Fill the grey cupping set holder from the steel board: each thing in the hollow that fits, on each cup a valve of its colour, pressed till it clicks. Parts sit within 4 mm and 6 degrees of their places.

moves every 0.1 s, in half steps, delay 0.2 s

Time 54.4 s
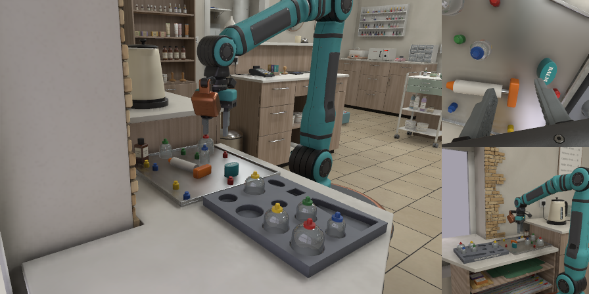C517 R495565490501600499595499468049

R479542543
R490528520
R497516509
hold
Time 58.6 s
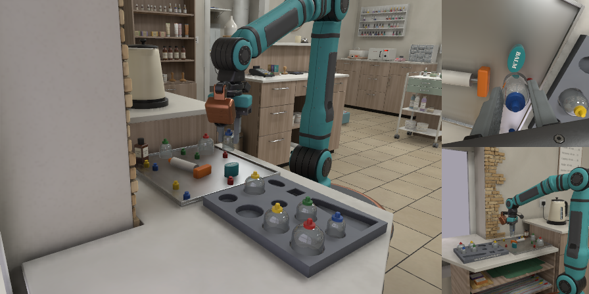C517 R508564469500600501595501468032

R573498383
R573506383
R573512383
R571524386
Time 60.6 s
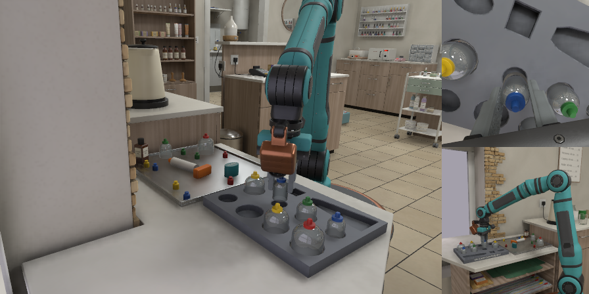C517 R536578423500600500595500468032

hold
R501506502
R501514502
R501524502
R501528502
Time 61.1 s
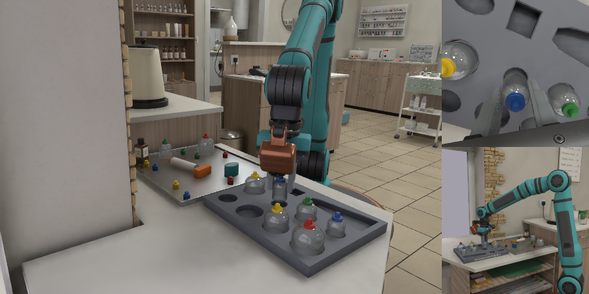C517 R536579423500600500595500468032

R501528502
R501522502
R501514502
hold
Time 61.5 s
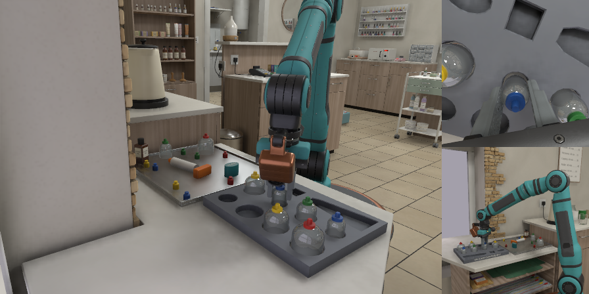C517 R535584423500600500595500468032

hold
hold
hold
R501496502500500500512
hold
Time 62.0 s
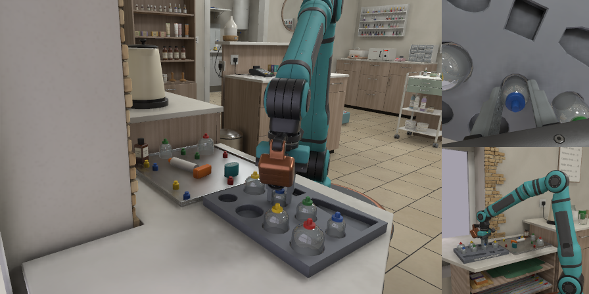C517 R535585423500600500595500468032

hold
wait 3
R501478502
R501454502
R501418504
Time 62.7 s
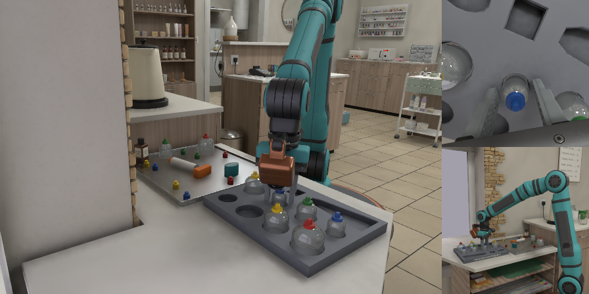C517 R535585423500600500595500468044

R497396509
R486390534
R472400562500500500529
R459430594
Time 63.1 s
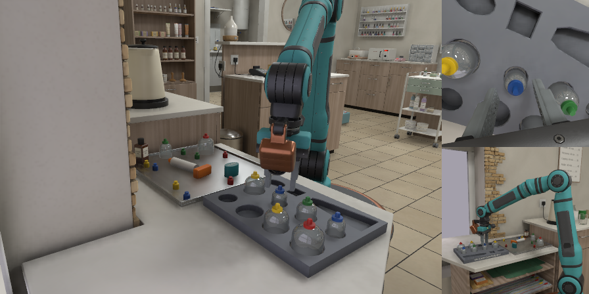C517 R535572424500600500595500468044

R450458616
R446482628
R442492631
R443498633
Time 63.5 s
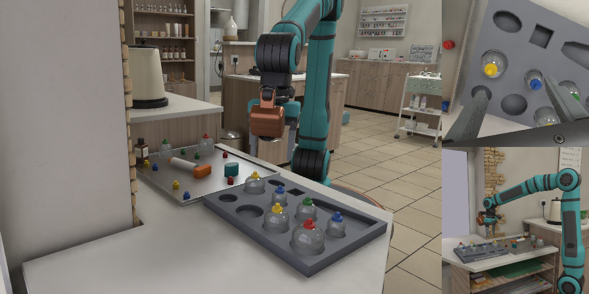C517 R528562439500600500595500468073

R441498633
R441498633
R441498633501500502500
R441500633
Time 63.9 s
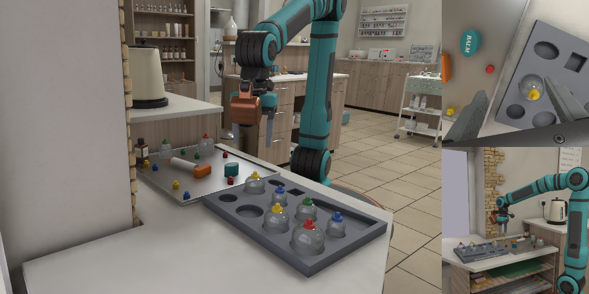C517 R519561460501600500595499468073

R441500633
R441504633
R441506633
R441512633
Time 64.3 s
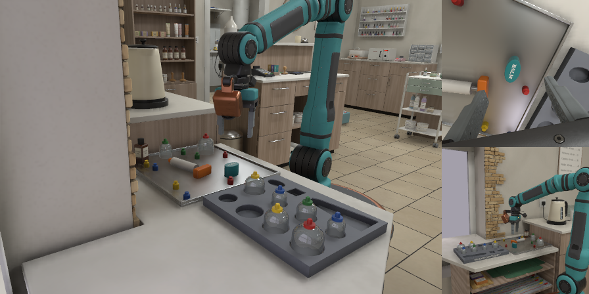C517 R509561481501600499595499468073

R441516632
R442522631
R444526628
R448528621
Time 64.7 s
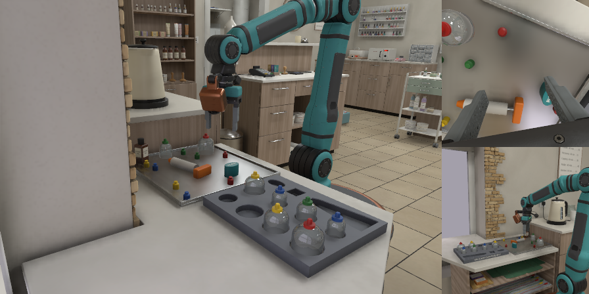C517 R499563503500600499595499468073

R453528606
R463528580
R476528554
R487520530
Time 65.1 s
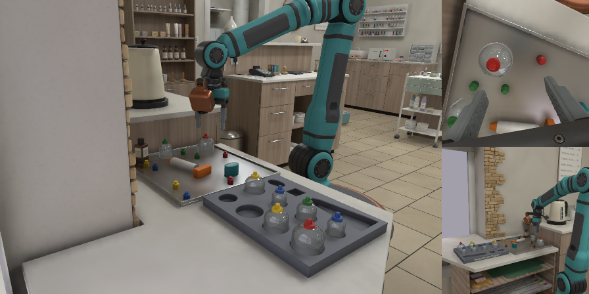C517 R491568521500600499595499468073

hold
hold
hold
hold
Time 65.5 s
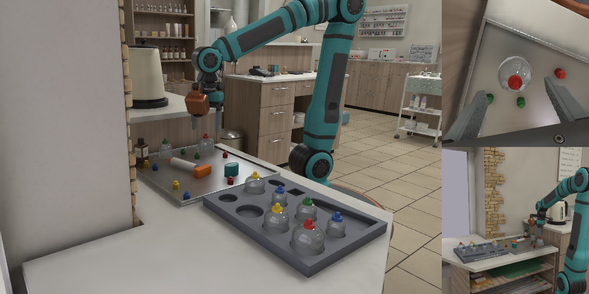C517 R488571527500600500595500468073

hold
hold
R502500499
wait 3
R503522501
R503546501
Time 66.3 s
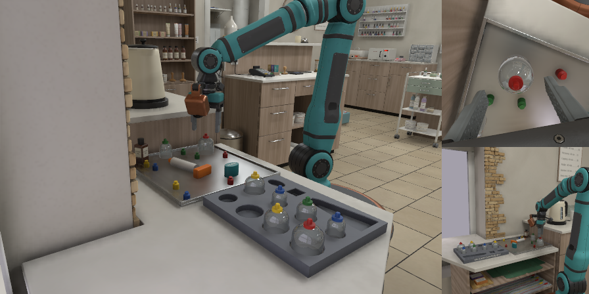C517 R488572526500600500595500468073

R503564501
R500564500
R503552501
R502538499
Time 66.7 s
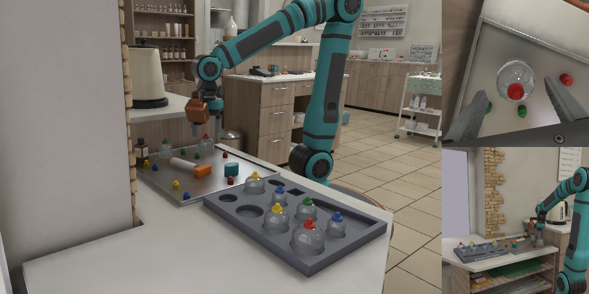C517 R488580527500600500595500468073

R503522501
hold
hold
R500498500500500500460
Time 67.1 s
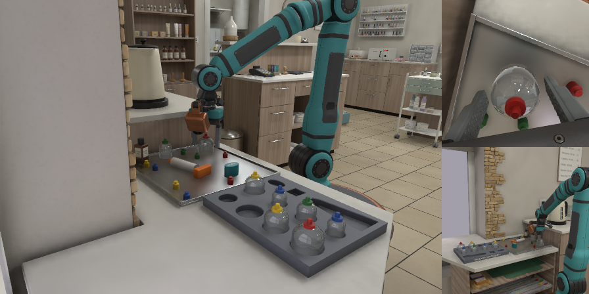C517 R489586527500600500595500468073

R500498500500500500460
R500498500500500500460
R502498499500500500490
R502498499500500500490
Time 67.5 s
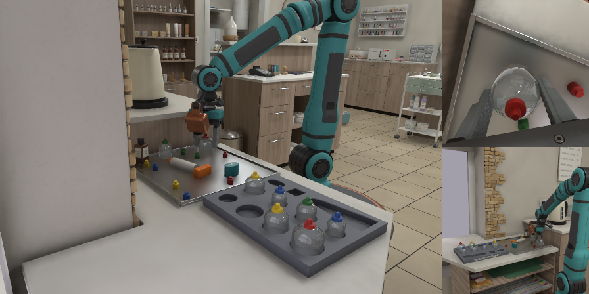C517 R489586527500600500595500468057

R503498501500500500490
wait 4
R502480493
R505462484
R513446456
R520442428
R526442403
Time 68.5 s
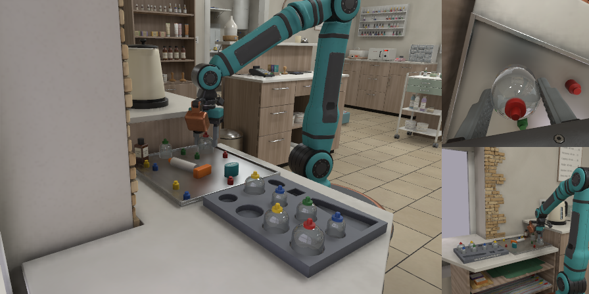C517 R489582525500600500595500468057

R530444389
R534446379
R535450377
R535458372
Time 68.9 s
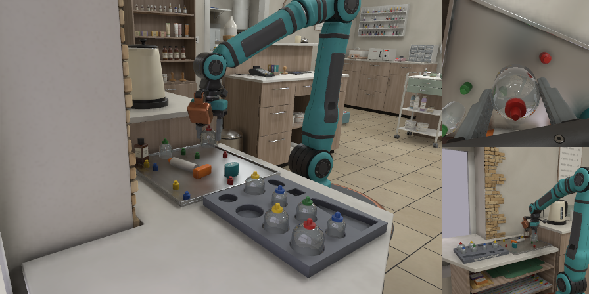C517 R493573510500600501595500468057

R535468372
R537478370
R536486368
R535494366
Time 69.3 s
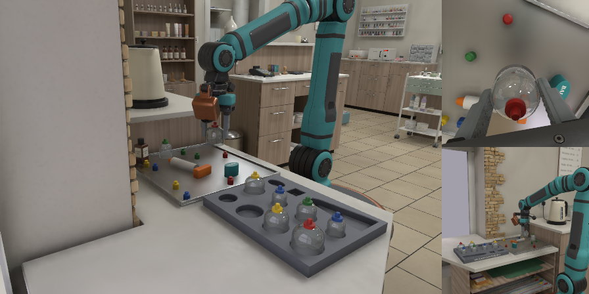C517 R498567492500600501595501468057

R535496366
R537498365
R538498367
R536498368
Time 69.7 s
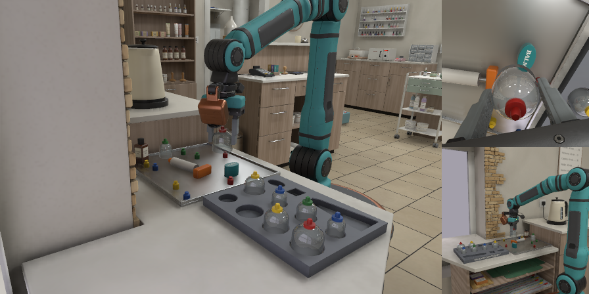C517 R504566467500600501595500468057

R536502368
R536504368
R536508368
R534516368
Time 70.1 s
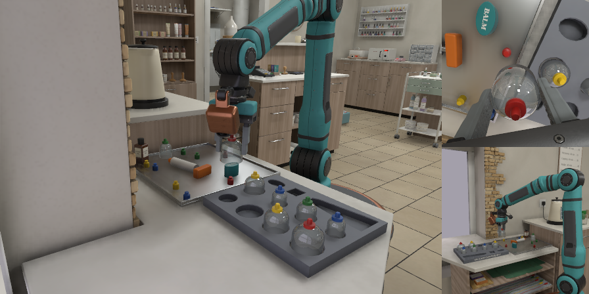C517 R510566445500600501595500468057

R534526373
R530538387
R526548407
R516550440
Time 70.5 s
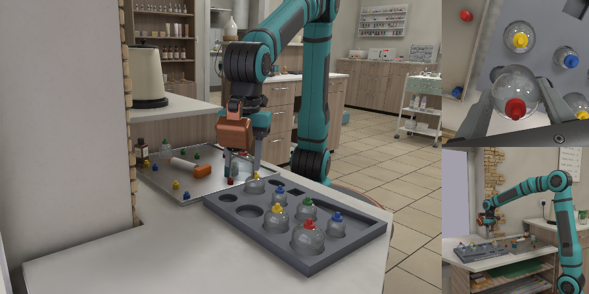C517 R515568426500600501595500468057

R509546470
R503532491
hold
hold
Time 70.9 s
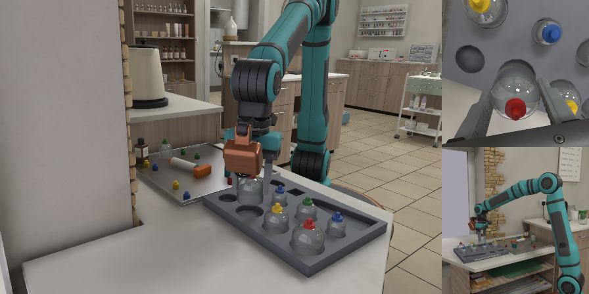C517 R518577414500600501595500468057

hold
hold
hold
hold
hold
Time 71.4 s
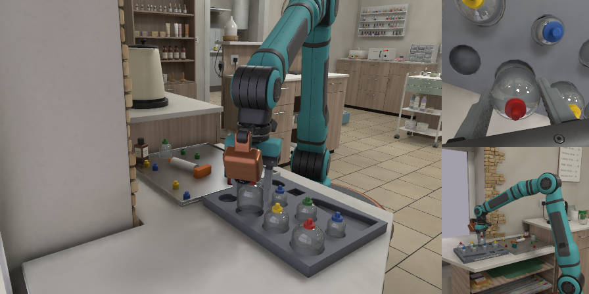C517 R518578414500600500595500468057

hold
R501496504
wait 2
R499504503
R499514503
R499524503
R501528502
R501526502
R501520502
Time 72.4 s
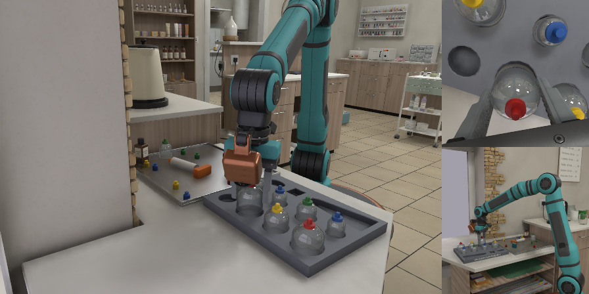C517 R518581414500600500595500468057

R501512502
hold
hold
hold
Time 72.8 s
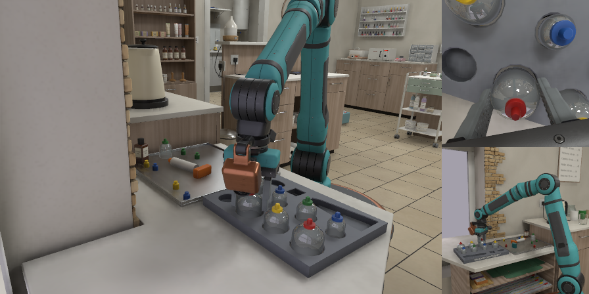C517 R518585414500600500595500468057

R501496502500500500511
hold
hold
hold
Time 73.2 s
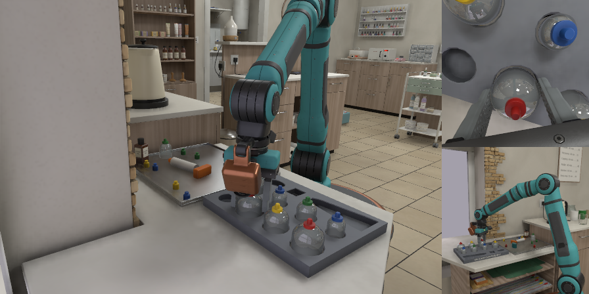C517 R518585414500600500595500468068

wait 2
R501478502
R501454502
R501418504
R499394509
R486388528502496499500
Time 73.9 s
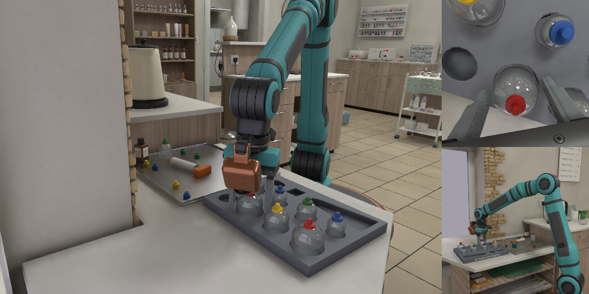C517 R518581414500600500595500468068

R469394552504492499500
R449424582508486498500
R436452602510484497489
R428478617512482499500
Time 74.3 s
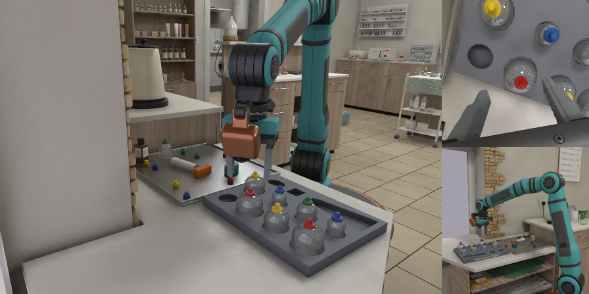C517 R515564419501600501596500471068

R425490621512480499500
R423494625512480499500
R422496627512480499500
R421498626512480500500
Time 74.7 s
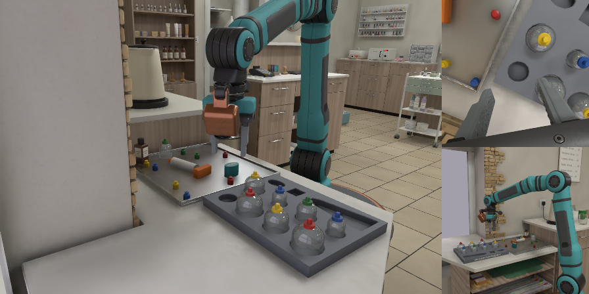C517 R503560437502600507598500481057

R422498625514480500500
R422500624514480500500
R421502624514480501500
R422504625512480501500
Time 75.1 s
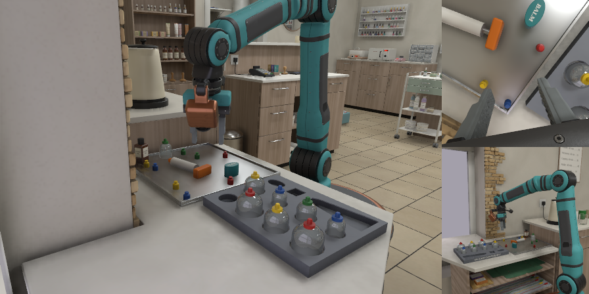C517 R490560457501599514600500492057

R421508627514480499500
R421516625514480500500
R422522623514480502500
R422528622514480503500
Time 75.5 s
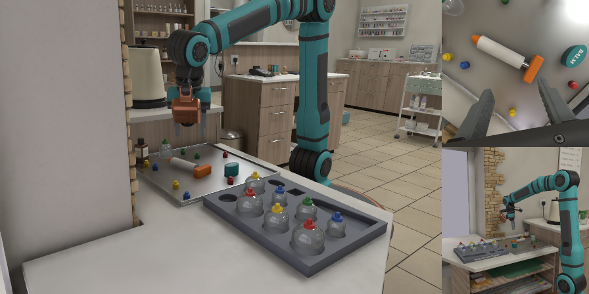C517 R477561477500598520600500503057

R425532621512480503500
R430534611512482503500
R439534599510484503500
R456532574
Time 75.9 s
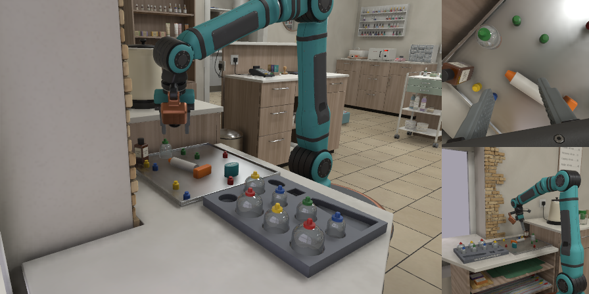C517 R464566497497596527599500514057

R470532552
R484522528
R493512513
hold
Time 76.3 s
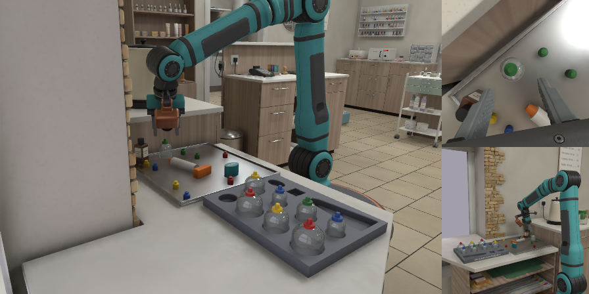C517 R457571508494595530598500520057

hold
hold
hold
hold
R502498500
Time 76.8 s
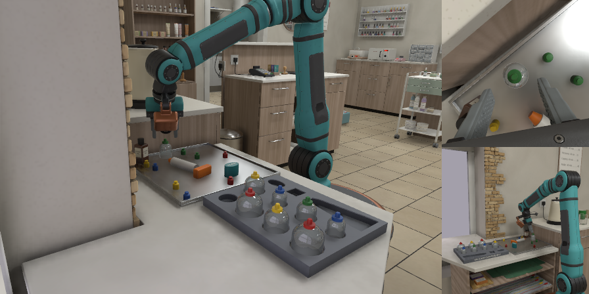C517 R456572509494595530598500520057

R502500498
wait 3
R500520508
R499542516
R498558522
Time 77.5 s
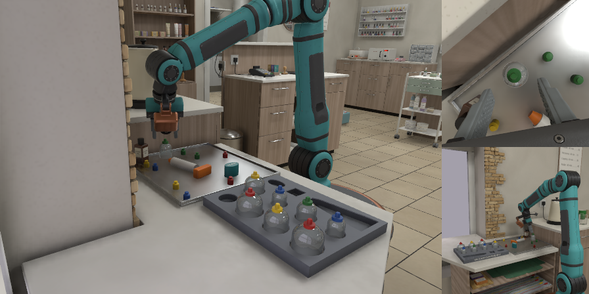C517 R456573509494595530598500520057

R498558522
R498546518
R500534512
hold
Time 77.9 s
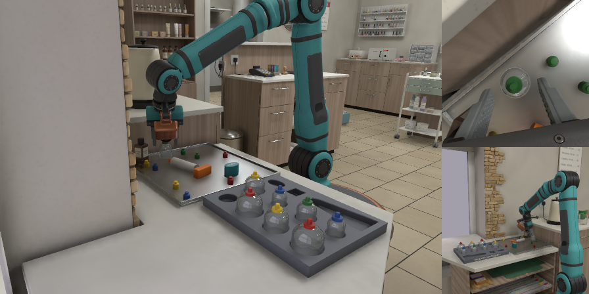C517 R456581512494595530598500520057

R501508504
hold
R502500502500500500460
R502498500500500500460
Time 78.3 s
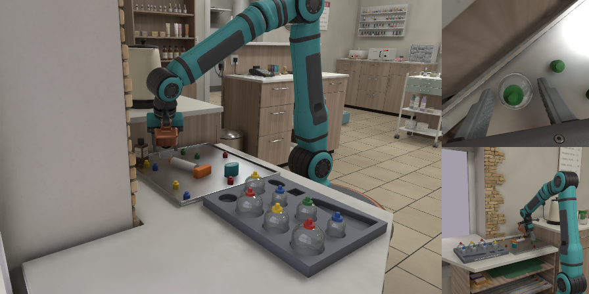C517 R456585513494595530598500520057

R502498500500500500460
R502498500500500500490
R500498502500500500490
R500498502500500500490
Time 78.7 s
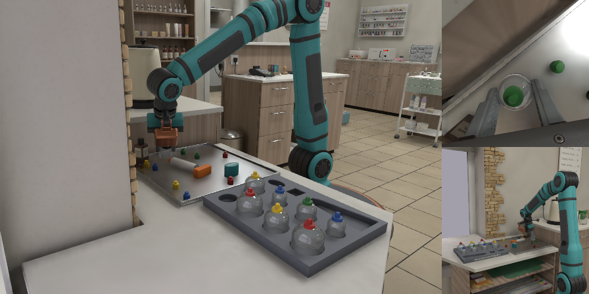C517 R456585513494595530598500520040

hold
R502498500
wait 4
R503480495
R507462483
R520446459
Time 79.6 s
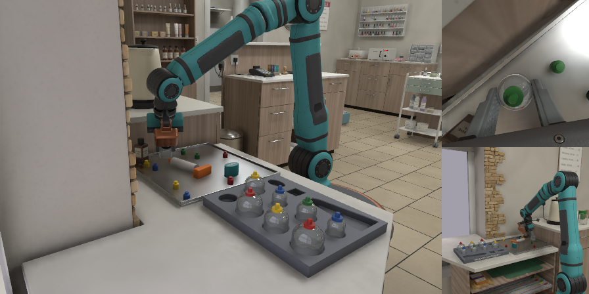C517 R456585513494595530598500520040

R536442434
R552448413
R563458401
R569472394
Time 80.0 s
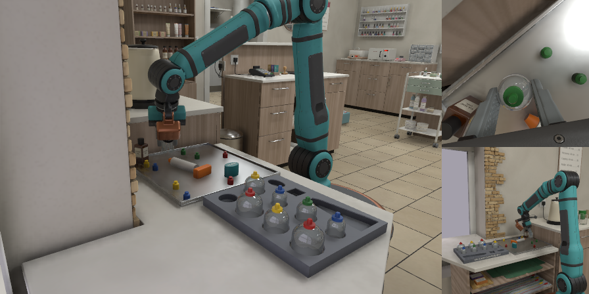C517 R460577504494595530598500520040

R570482388
R570490386
R572496386
R572498388
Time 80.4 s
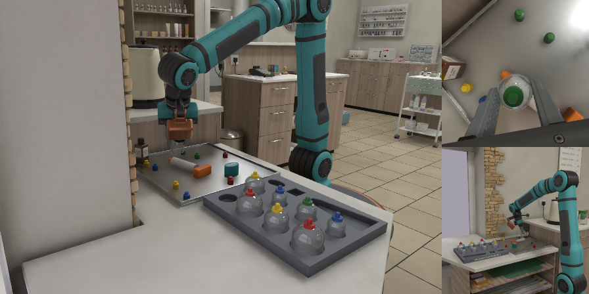C517 R471573486493595530598500520040

R574500388
R572500388
R572504386
R572506386
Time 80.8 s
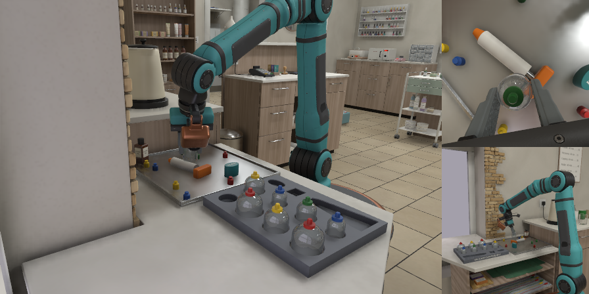C517 R483573468493595530598500520040

R572508386
R570510388
R568512389
R564512397
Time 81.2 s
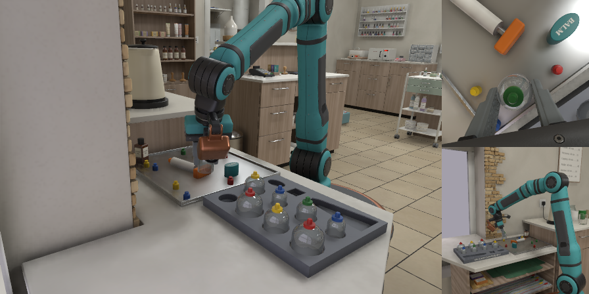C517 R494574449493595530598500520040

R558512408
R545512428
R533514450
R518510473
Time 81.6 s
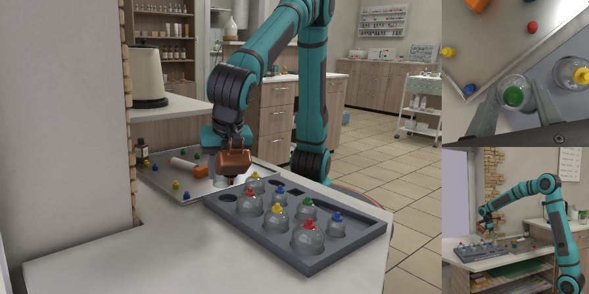C517 R504577433494595530598500520040

hold
R503500496
hold
hold
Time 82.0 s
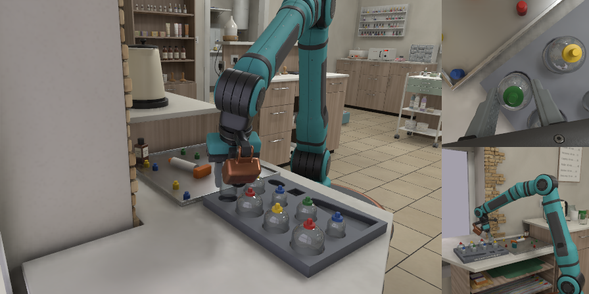C517 R506578429494595530598500520040

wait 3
R501496504
hold
hold
R499504504
R499514504
